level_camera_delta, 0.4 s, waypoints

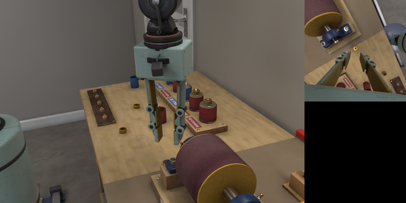R 15 408 706, 0 100 1, -93 0 36, 41. Base. Camera 1300, -3 41 91, 100 6 0

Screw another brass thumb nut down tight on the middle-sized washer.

R493504483499498501500 B500500500
